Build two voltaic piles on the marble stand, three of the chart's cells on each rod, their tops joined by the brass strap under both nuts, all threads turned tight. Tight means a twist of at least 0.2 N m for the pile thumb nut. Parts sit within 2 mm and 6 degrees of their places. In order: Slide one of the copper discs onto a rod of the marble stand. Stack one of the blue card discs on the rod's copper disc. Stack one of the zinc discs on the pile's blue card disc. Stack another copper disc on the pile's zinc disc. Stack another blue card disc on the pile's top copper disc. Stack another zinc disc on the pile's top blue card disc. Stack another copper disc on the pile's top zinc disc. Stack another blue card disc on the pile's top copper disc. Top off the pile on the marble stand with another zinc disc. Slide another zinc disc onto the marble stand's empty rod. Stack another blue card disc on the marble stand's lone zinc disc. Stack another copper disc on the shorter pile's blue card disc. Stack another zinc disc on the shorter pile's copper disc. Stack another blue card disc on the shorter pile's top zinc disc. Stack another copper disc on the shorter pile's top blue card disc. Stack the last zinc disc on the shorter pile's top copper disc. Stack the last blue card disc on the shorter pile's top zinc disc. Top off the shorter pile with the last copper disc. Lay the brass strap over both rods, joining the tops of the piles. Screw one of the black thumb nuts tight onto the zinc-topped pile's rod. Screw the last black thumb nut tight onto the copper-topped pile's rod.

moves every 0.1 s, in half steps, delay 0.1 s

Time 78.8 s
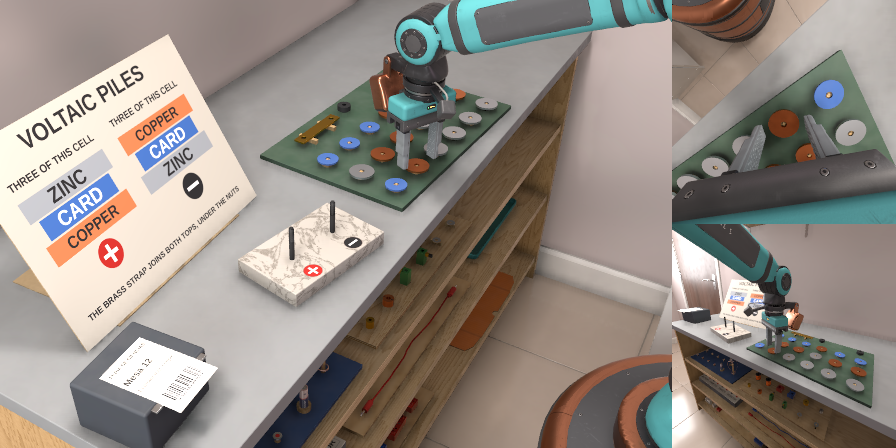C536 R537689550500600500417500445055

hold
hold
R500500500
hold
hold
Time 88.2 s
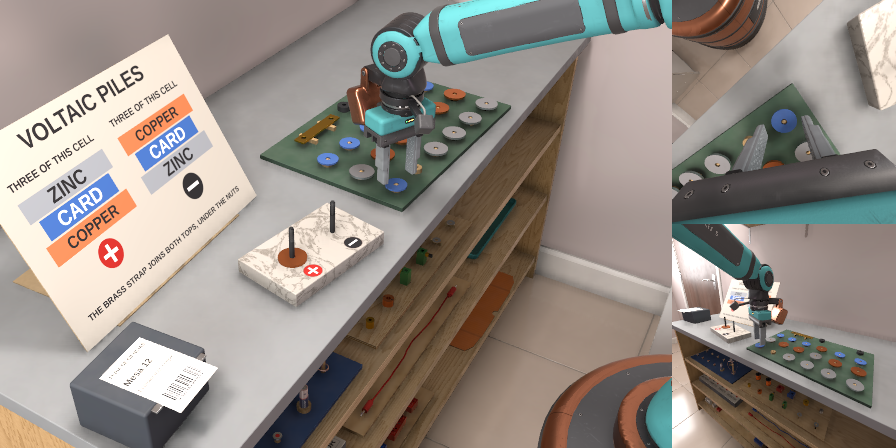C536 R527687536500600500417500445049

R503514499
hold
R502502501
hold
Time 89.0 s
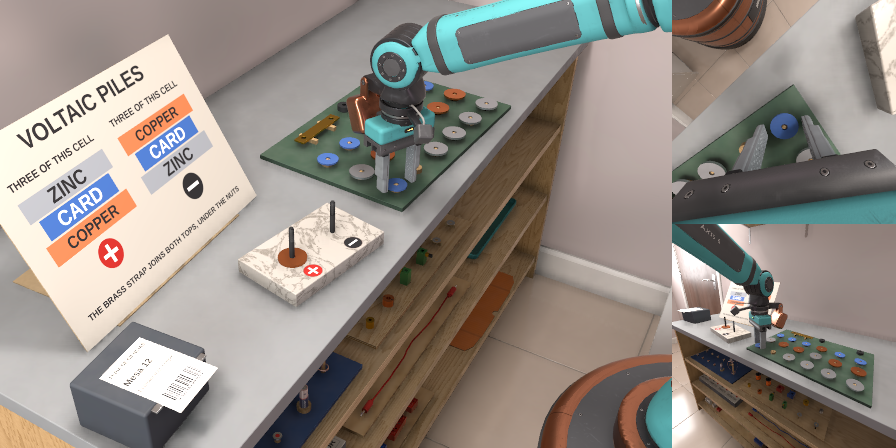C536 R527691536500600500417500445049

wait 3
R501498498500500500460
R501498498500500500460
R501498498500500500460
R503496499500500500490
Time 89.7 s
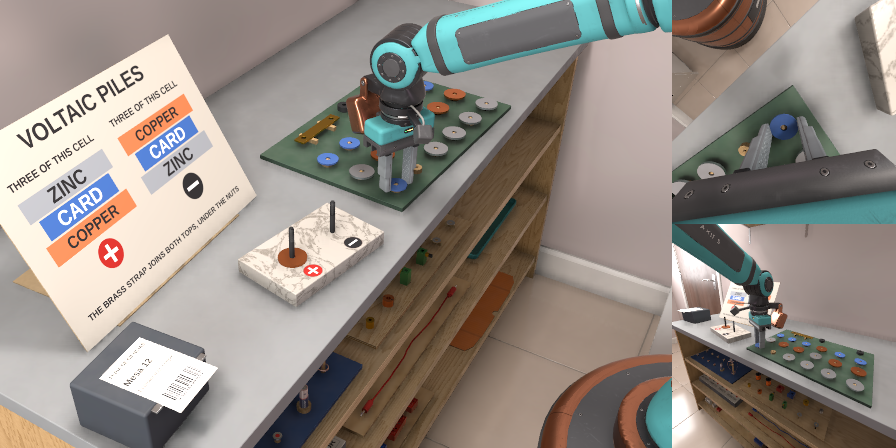C536 R527691536500600500417500445034

R503484499500500500490
R501460498500500500490
R492428487
R478398468
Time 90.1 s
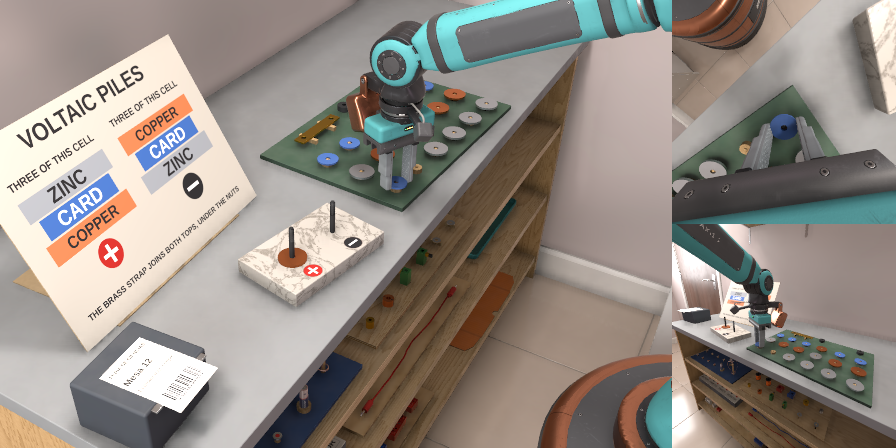C536 R527688535500600500417500445034

R456396440
R433420410
R412454387
R401482374
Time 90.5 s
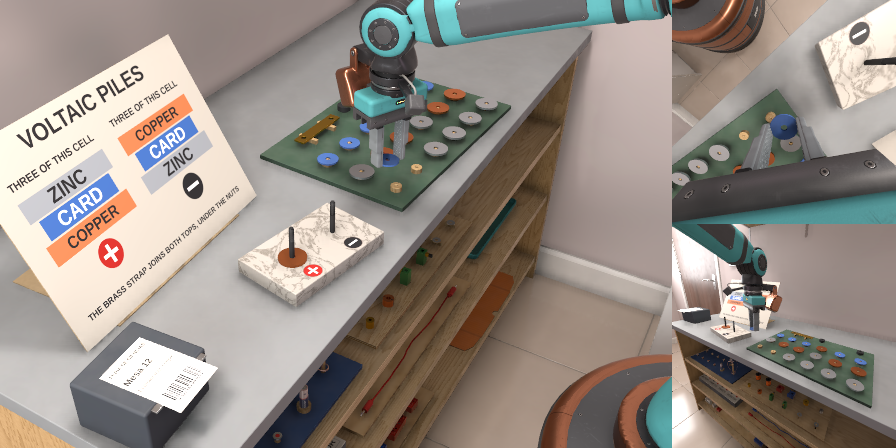C536 R521674528500600500417500445034

R399494371499500502500
R400498369
R400498369
R400500369
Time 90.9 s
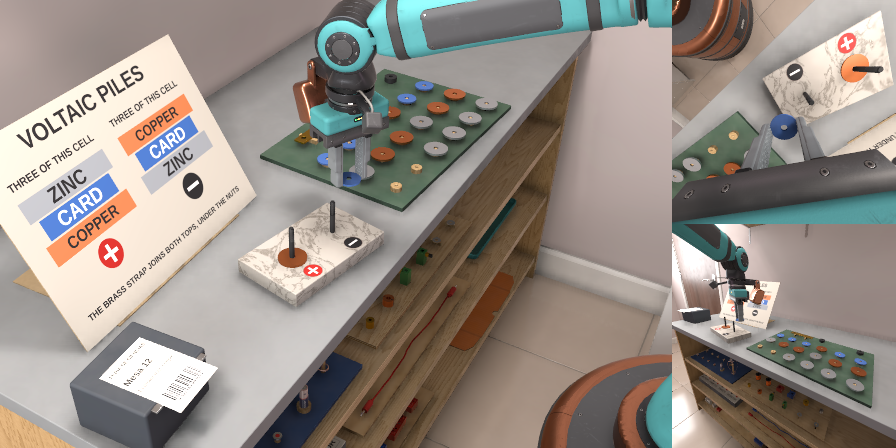C536 R504672507501600501417501445034

R409502380
R426504401
R449504432
R474502463
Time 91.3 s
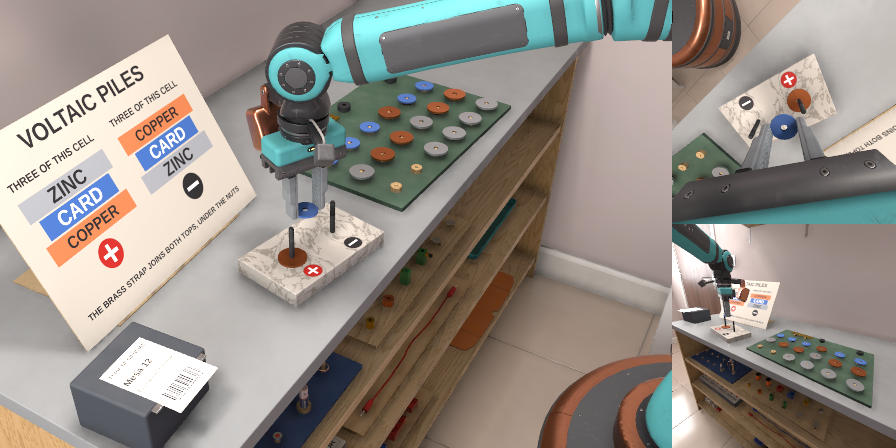C536 R489672487500600501417501445034

hold
hold
hold
hold
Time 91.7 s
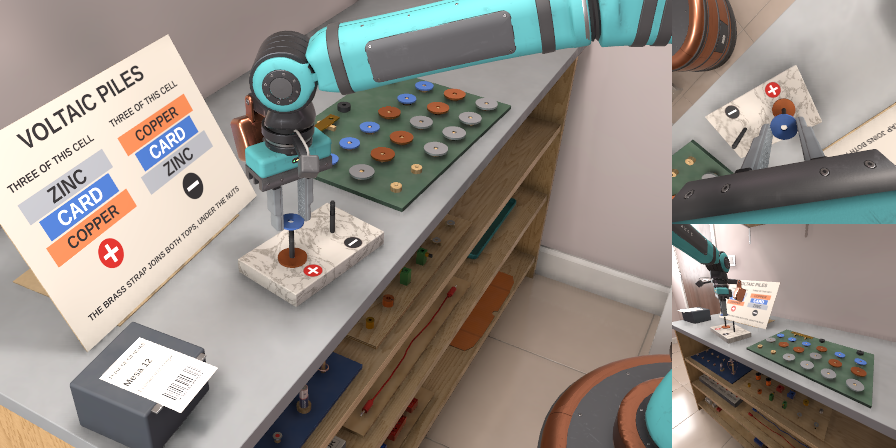C536 R485672483500600500417500445034

R503508499
R503520499
R503540499
R503554499
R503562499
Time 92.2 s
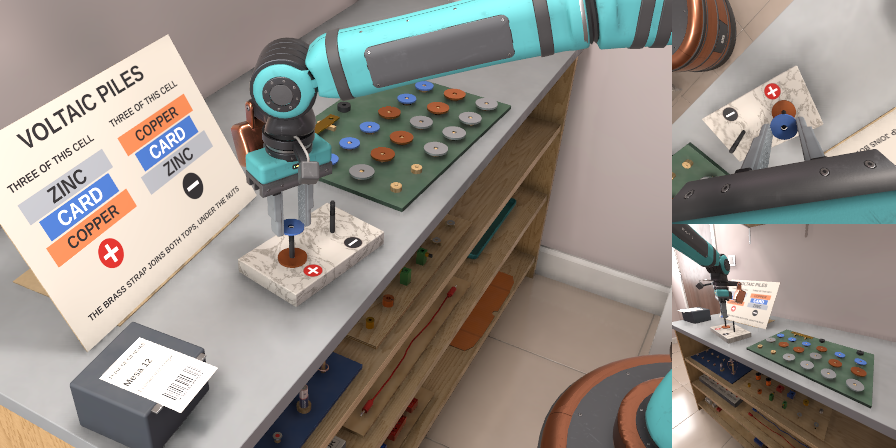C536 R485677483500600500417500445034

R503560499
R503544499
R503530499
hold
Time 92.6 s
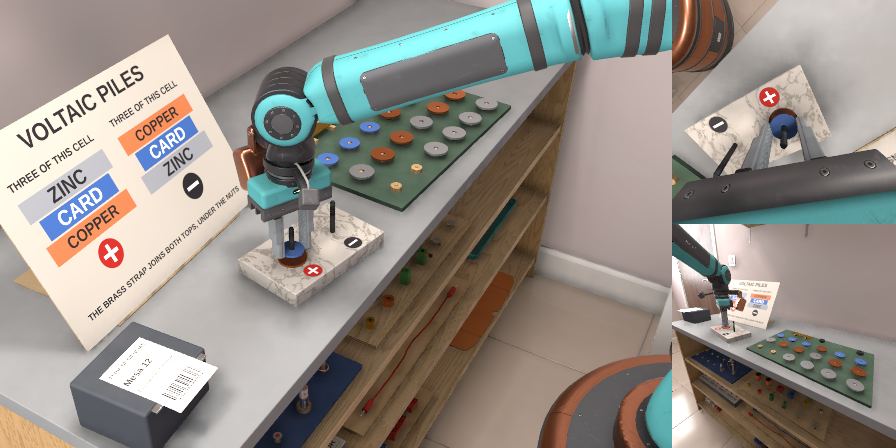C536 R485686483500600500417500445034

hold
hold
hold
R502498501500500500524
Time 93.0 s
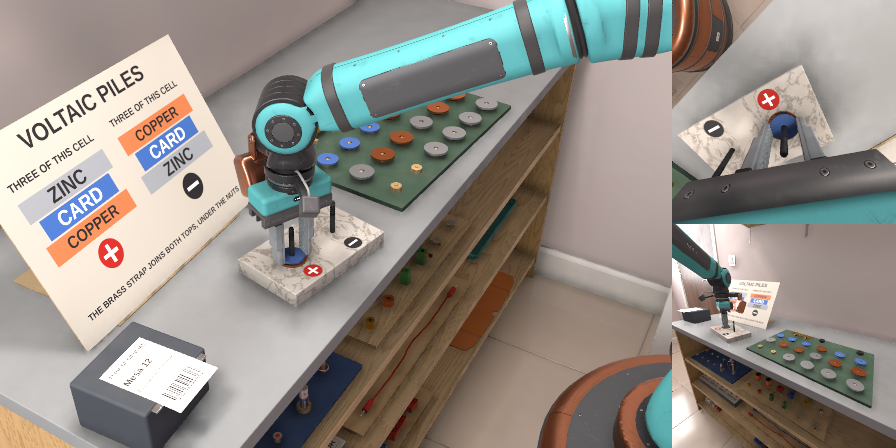C536 R485688483500600500417500445034

hold
R502496501
hold
R503492499
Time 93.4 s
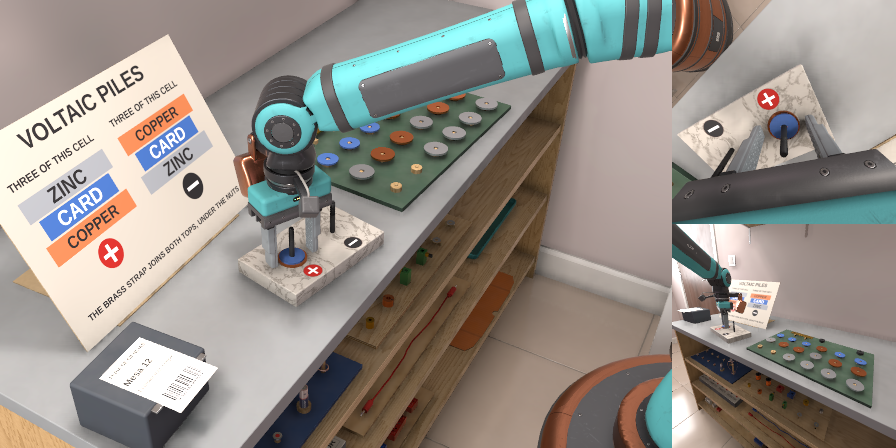C536 R485688483500600500417500445058

R503474499
R502450504
R504420527
R506406559500500500497
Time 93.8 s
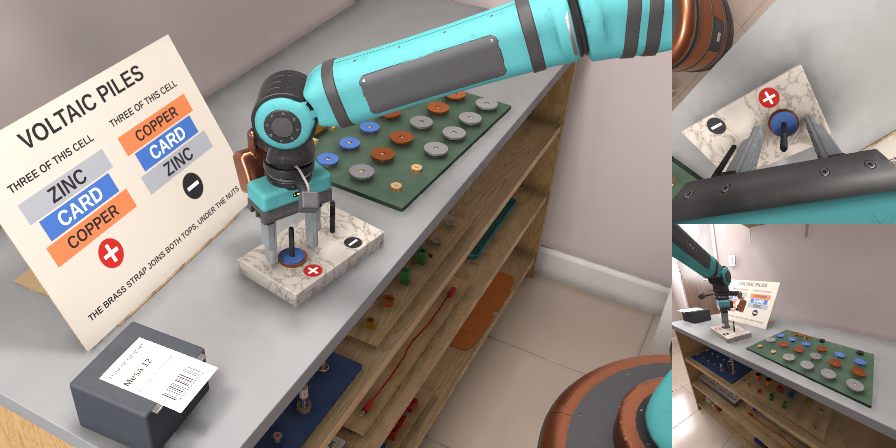C536 R485685483500600500417500445058

R516424599
R523454628
R535480643
R544492647
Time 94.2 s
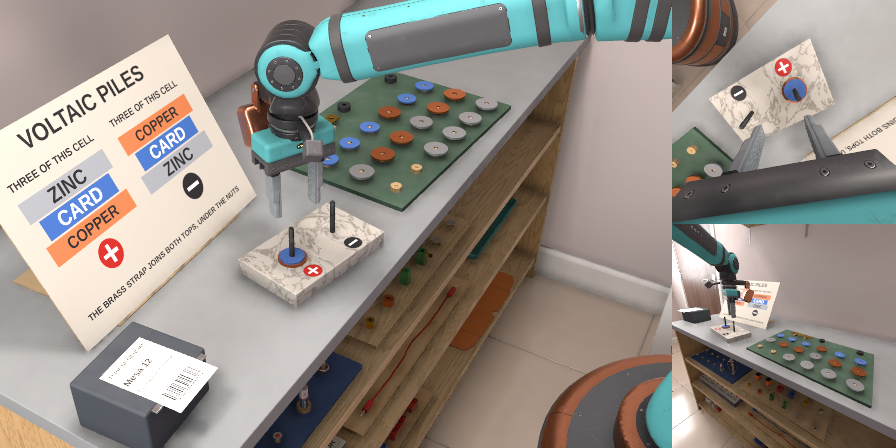C536 R487672499500600500417500445055

R557496646
R568498643
R579500638
R586504631
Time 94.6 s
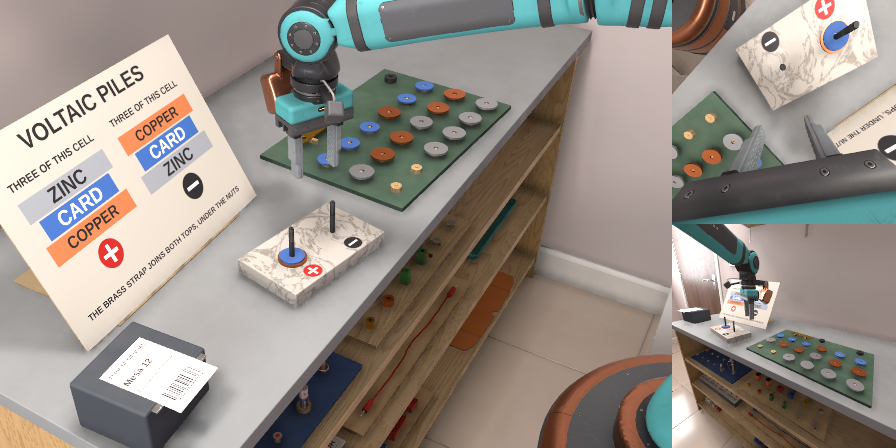C536 R496672523500600499417500445055

R589526619
R584550601
R564566571
R538566540
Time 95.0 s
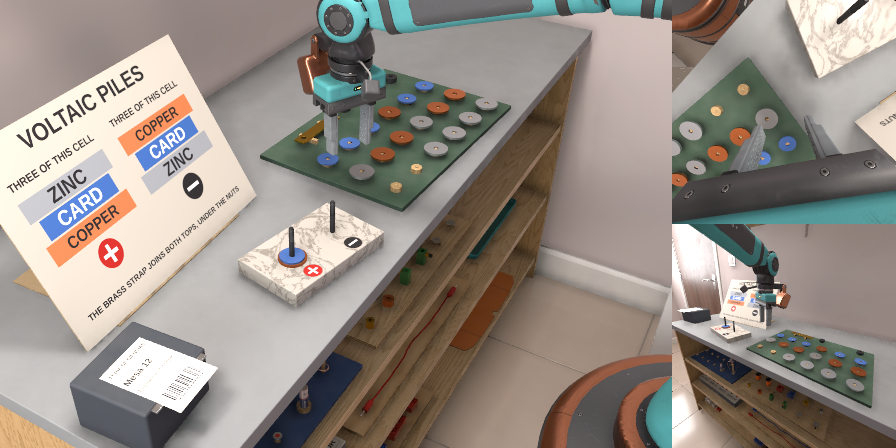C536 R510677542500600499417500445055

R519548518
hold
hold
hold
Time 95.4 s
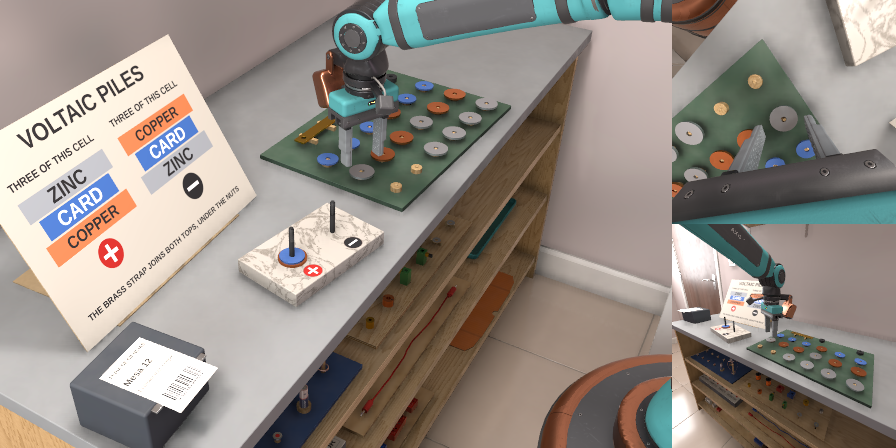C536 R513684545500600500417500445055

hold
R501510498
R501520498
R500528500
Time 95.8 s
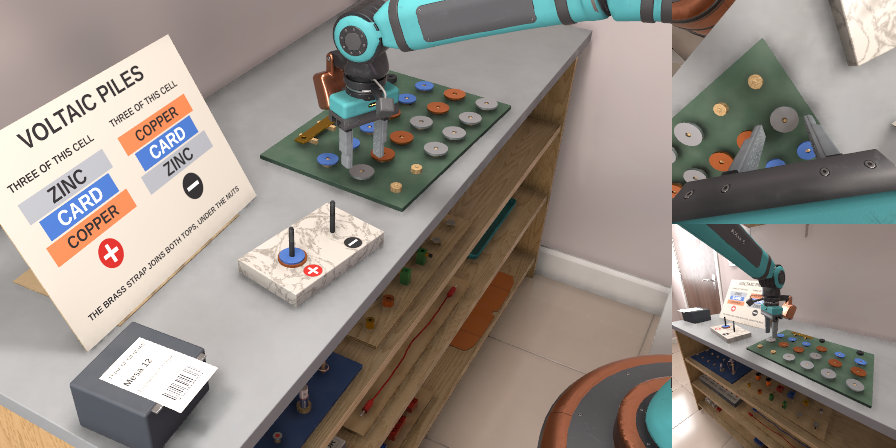C536 R513686545500600500417500445055

R502528501
R502522501
R503514499
R503506499
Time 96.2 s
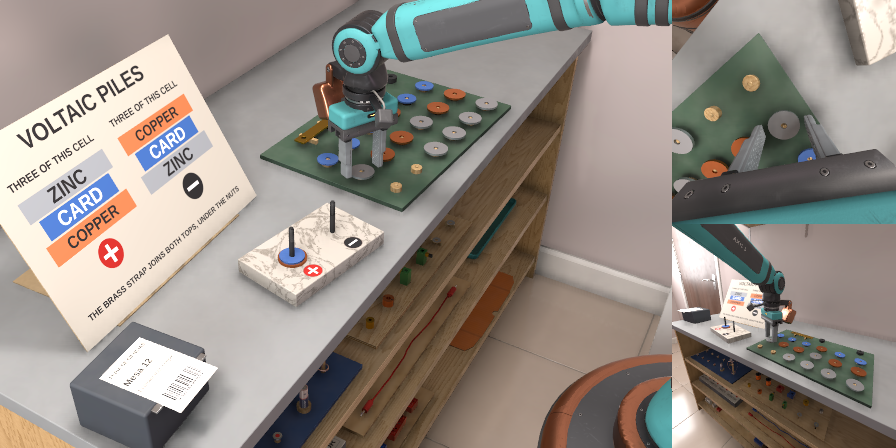C536 R513690546500600500417500445055

R503502499
hold
hold
hold
R503496499500500500460
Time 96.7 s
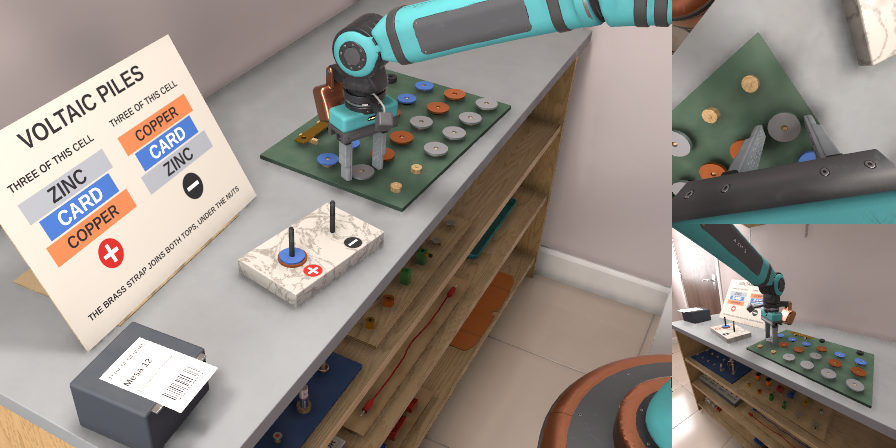C536 R513691546500600500417500445055

R503496499500500500460
R501496498500500500460
R500498500500500500490
R501494498499500502490
R503472499499500502490
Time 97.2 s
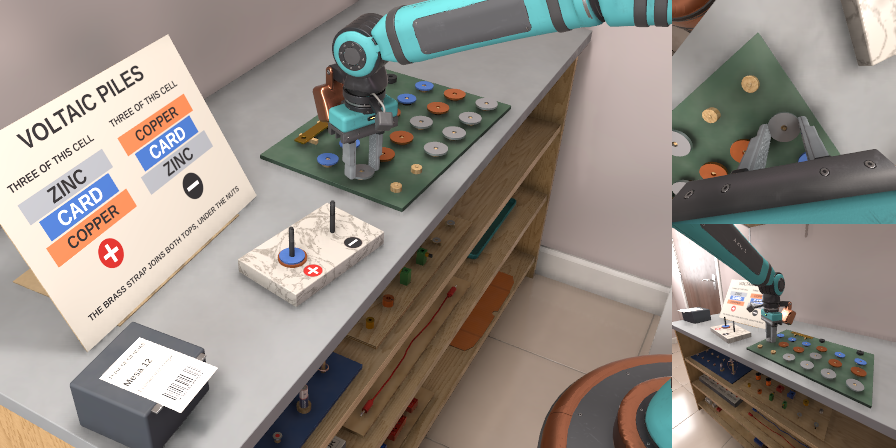C536 R513691545500600500417500445040

R501444496
R490408475
R479390445
R462406408
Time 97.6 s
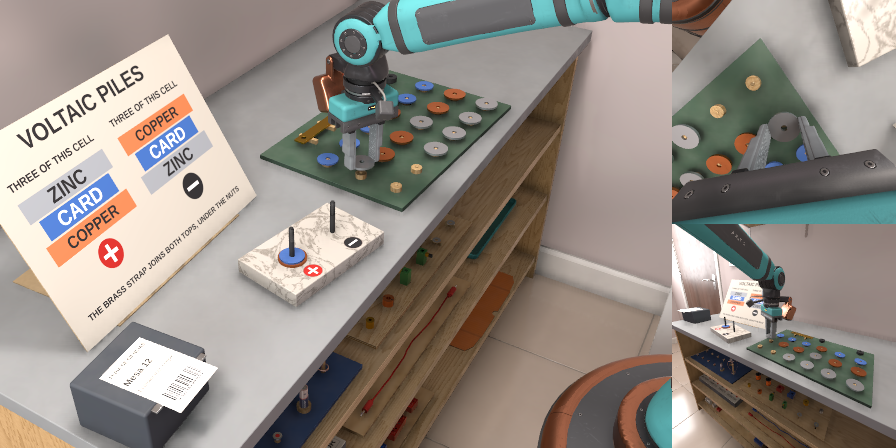C536 R512682543500600500417500445040

R449438378
R441472358500500500500
R435488349
R435496344
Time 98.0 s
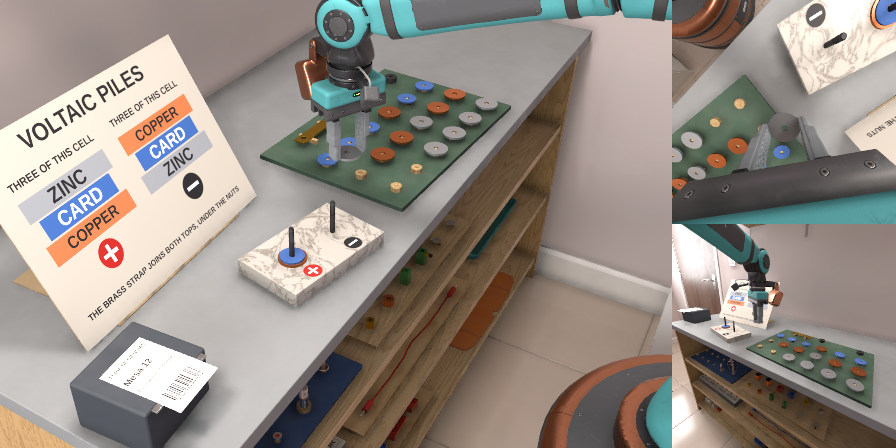C536 R503672524500600501417500445040

R435498344
R435498344
R436500350
R446502371
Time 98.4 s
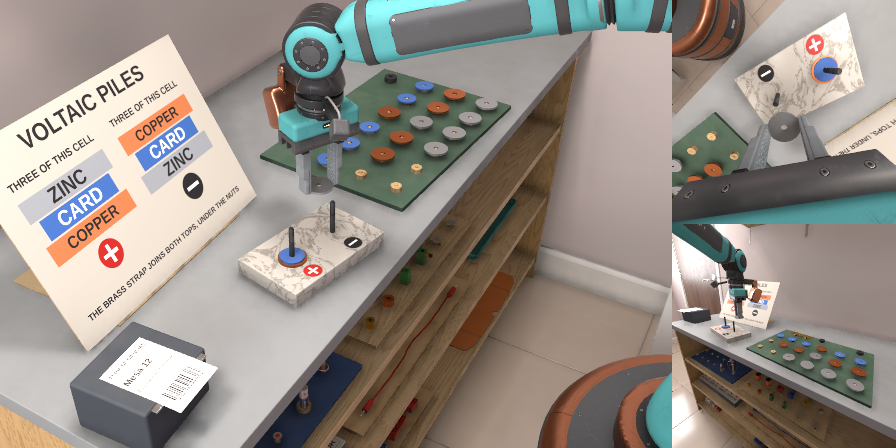C536 R492671499500600501417500445040

R461504400
R478502440
hold
R497500491
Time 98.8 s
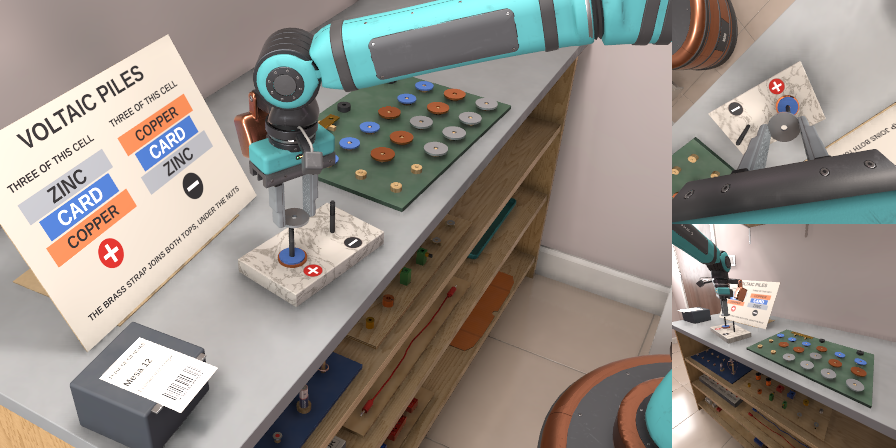C536 R486672483500600500417500445040

hold
hold
hold
R503506499
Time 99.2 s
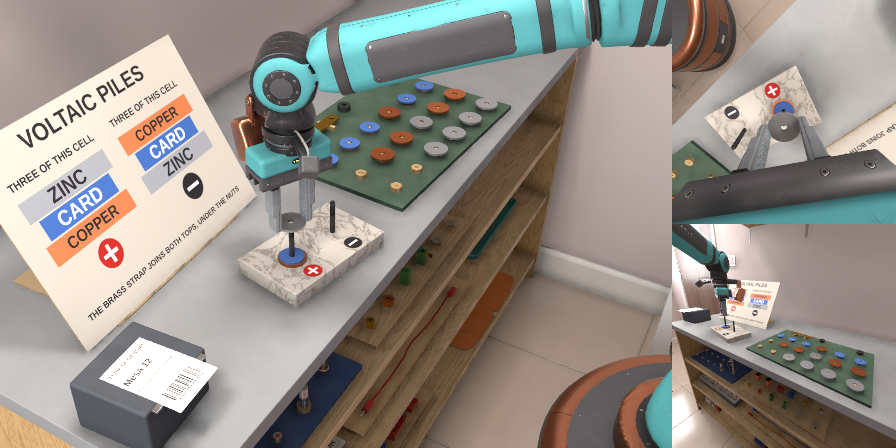C536 R485673482500600500417500445040

R503518499
R503538499
R503552499
R503558499
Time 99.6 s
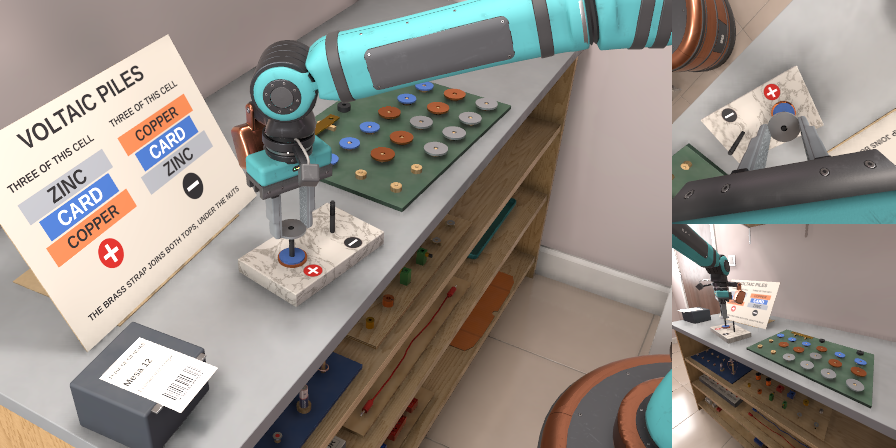C536 R485677482500600500417500445040

R503556499
R502542501
R502534501
hold
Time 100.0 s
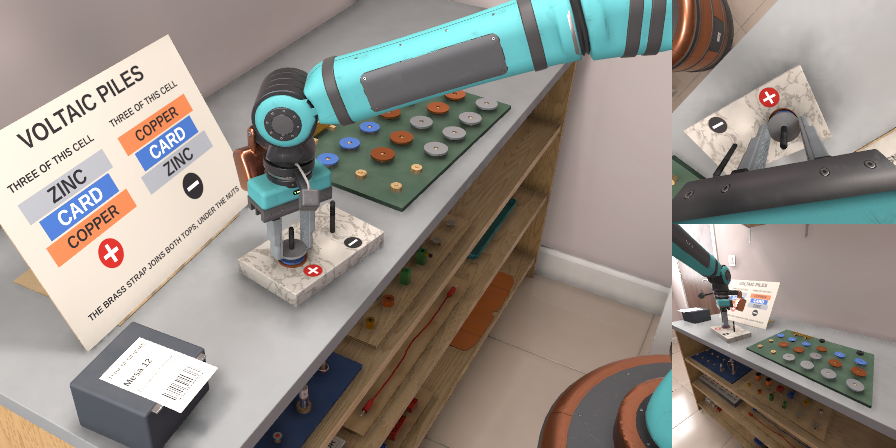C536 R485686483500600500417500445040

R503502499
hold
hold
R503496499500500500518
hold
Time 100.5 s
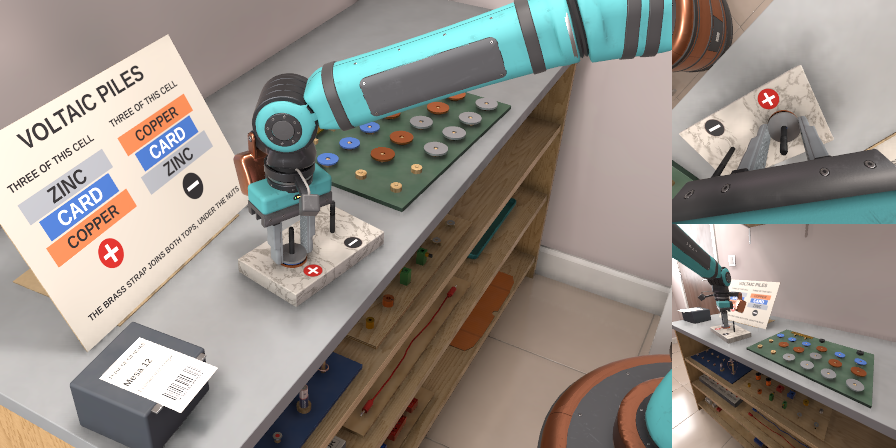C536 R485687482500600500417500445040

hold
hold
R502484501
R502460501
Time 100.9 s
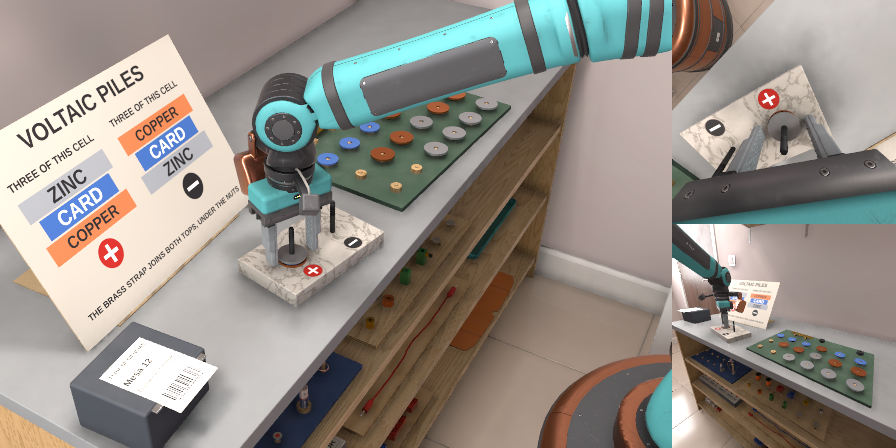C536 R485687482500600500417500445058

R509430516
R522402539
R540406574
R555434609
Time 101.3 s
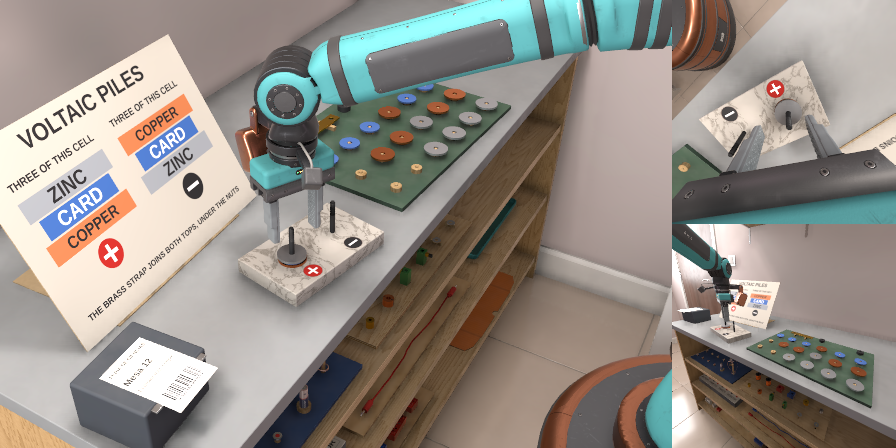C536 R488674488500600500417500445058

R566470632500500500497
R571490643
R573496647
R575496648
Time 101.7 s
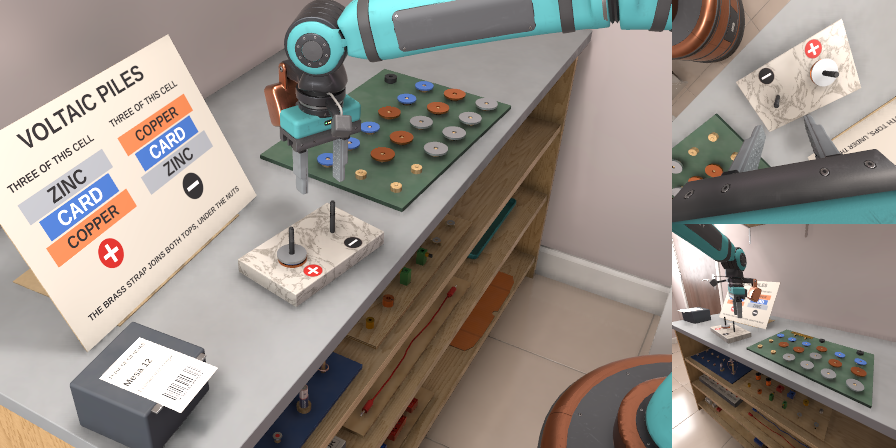C536 R497670507500600499417499445055

R576496649
R576498649
R575500648
R575500648
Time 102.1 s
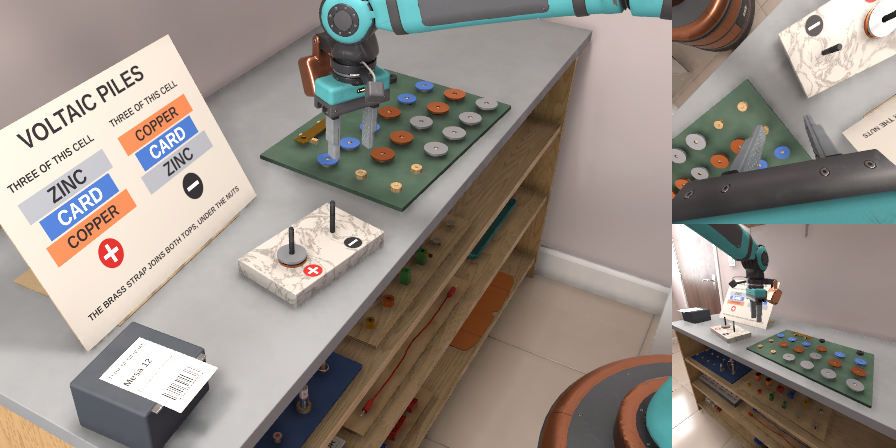C536 R509670531499600499417499445055

R571516643
R566546632
R551570604
R534580565
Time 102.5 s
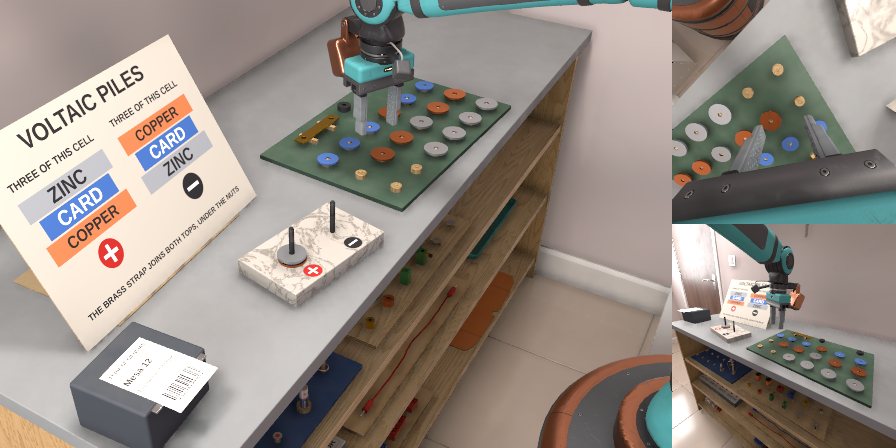C536 R521676556499600499417499445055

R518566531
R508540510
hold
hold
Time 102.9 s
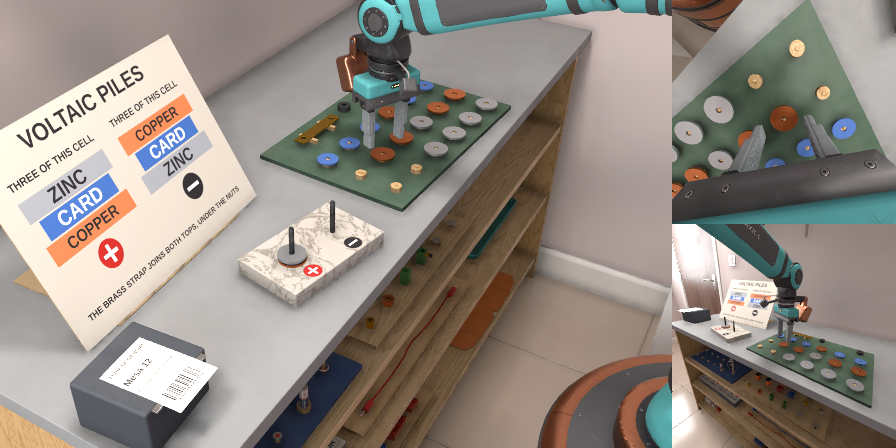C536 R523684560500600500417500445055

hold
hold
R500510500
R500520500
R500528500
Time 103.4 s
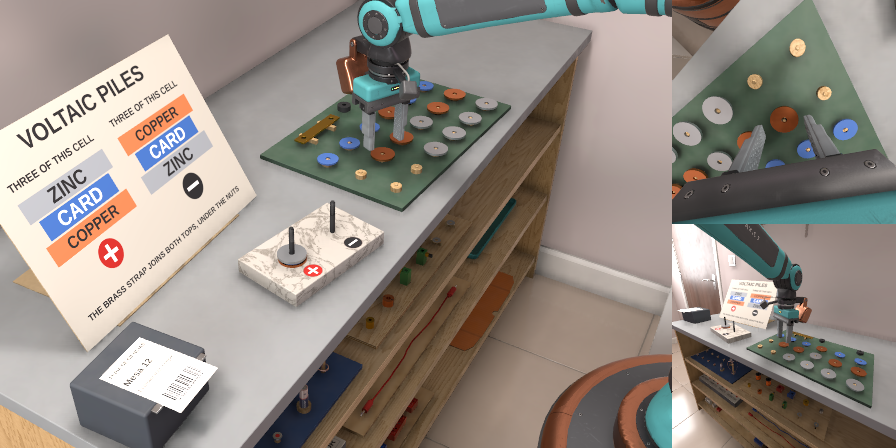C536 R523685560500600500417500445055

R501528498
R503522499
R503516499
hold
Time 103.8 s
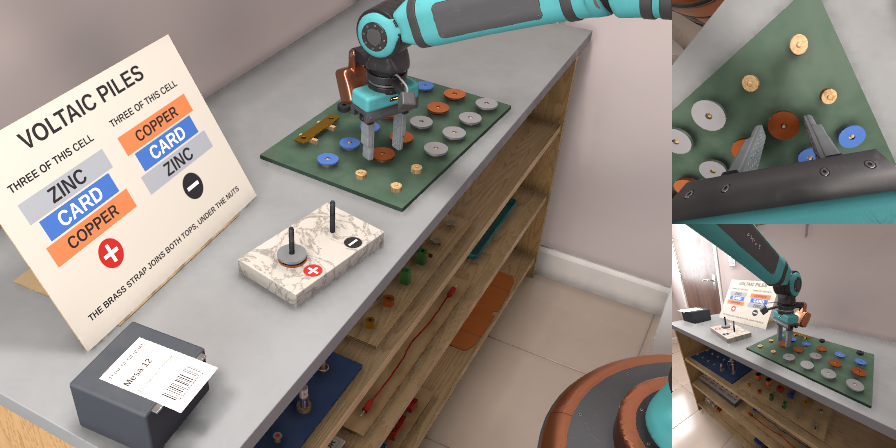C536 R523690560500600500417500445055

hold
hold
hold
R501498498500500500460
R501498498500500500460
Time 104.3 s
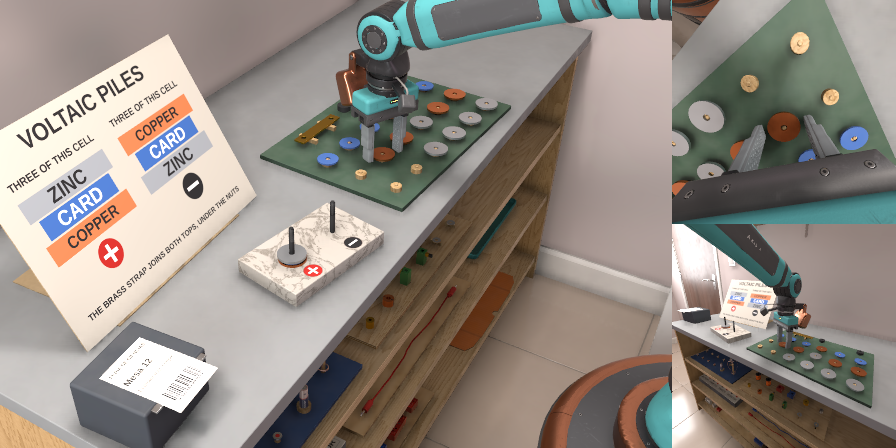C536 R523691560500600500417500445055

R503498499500500500460
R503496499500500500490
R503486499500500500490
R501464498500500500490
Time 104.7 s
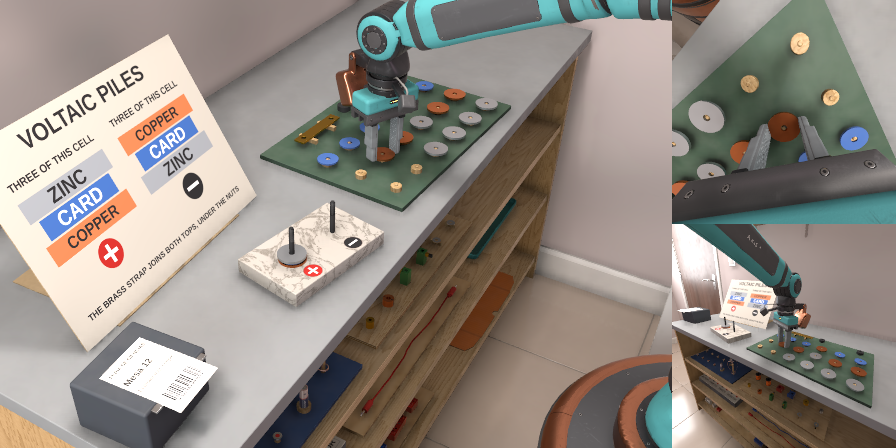C536 R523691560500600500417500445040

R495434489
R489402473
R475396443
R459416410
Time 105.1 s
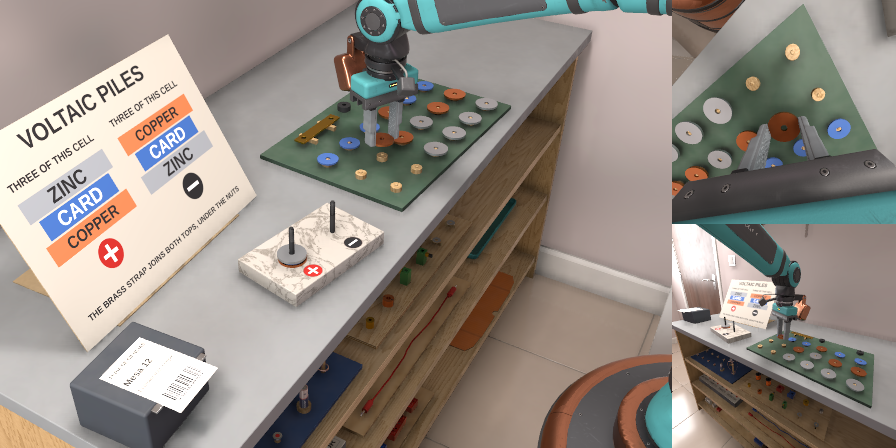C536 R521680558500600500417500445040

R446448383
R439474368
R437490363
R436496361
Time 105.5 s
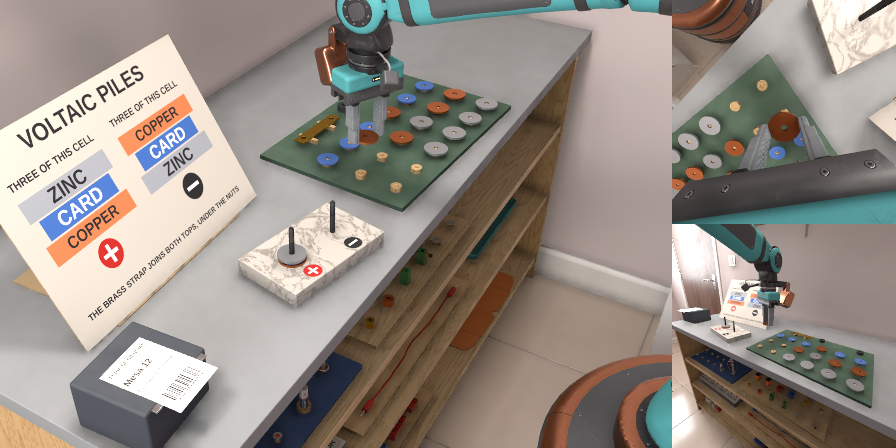C536 R512672539500600501417501445040

R434498360
R434498360
R435498359
R437498360
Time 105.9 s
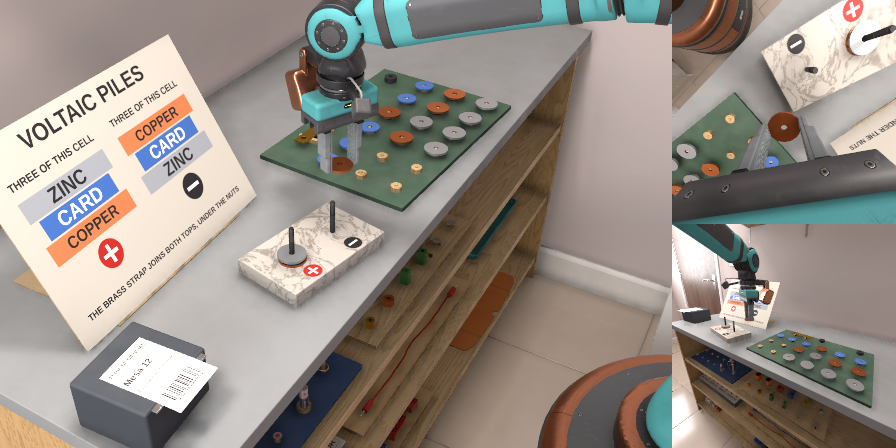C536 R501671517500600501417501445040

R437500360
R436500361
R441502375
R452504399
